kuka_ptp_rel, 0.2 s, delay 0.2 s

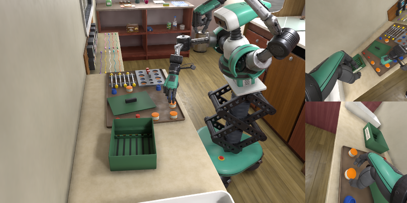R joints 100 -1 -86 78 79 -57 11, 483 233 62, -1 0 -100, 35 94 0, 49, tips 15 15 124, 24 78 126, 6 79 125, -10 40 66, -22 39 59. L joints 26 128 34 87 123 -94 18, 399 350 483, 0 0 -100, -100 0 0, 5, tips 15 -32 124, 16 -60 125, 6 -44 75, -10 -40 66, -21 -39 60. Torso joints 153. Base. Camera 654 1378 779, -4 -84 -54, -100 5 0

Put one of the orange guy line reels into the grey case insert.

R: PTP_REL {A1 -1.02, A2 0.24, A3 -0.62, A4 0.06, A5 -0.79, A6 0.83, A7 -0.09}
R: GRIP(47.7)
R: SET_thumb({thumb_x 0.2, thumb_y 1.4, thumb_z 0.0})
R: SET_middle({middle_x 0.0, middle_y -1.5, middle_z 0.0})
L: PTP_REL {A1 -0.05, A2 0.05, A3 0.02, A4 -0.02, A5 0.02, A6 0.03, A7 0.01}
L: GRIP(5.0)
